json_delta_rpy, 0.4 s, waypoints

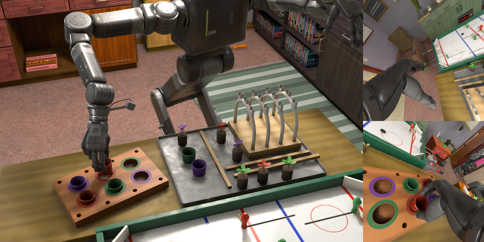R 364 -645 79, 0 0 -100, 80 -60 0, 43, tips 15 16 125, 24 74 125, 6 73 126, -10 43 56, -22 42 51. L 599 81 426, 0 0 -100, -100 0 0, 96, tips 15 12 123, 21 -106 124, 4 -106 125, -13 -107 122, -28 -104 102. Base. Camera 1406 -931 979, -71 40 -58, 50 87 -2

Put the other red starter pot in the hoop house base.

{"right": {"position": {"x": 0.7, "y": -2.7, "z": -14.0}, "rotation": {"roll": 0.1, "pitch": 0.0, "yaw": 0.2}, "grip": 0.29, "thumb": {"thumb_x": 0.5, "thumb_y": 11.6, "thumb_z": -2.1}, "index": {"index_x": -0.7, "index_y": -6.1, "index_z": -0.9}, "middle": {"middle_x": 0.7, "middle_y": -5.2, "middle_z": -1.9}, "ring": {"ring_x": -0.1, "ring_y": -0.2, "ring_z": 0.1}, "little": {"little_x": 0.3, "little_y": 0.1, "little_z": 0.2}}, "left": {"position": {"x": 0.1, "y": 0.1, "z": -0.1}, "rotation": {"roll": -0.1, "pitch": -0.2, "yaw": 0.0}}, "base": {"forward": 0.1, "left": 0.0, "turn_left": 0.0}}
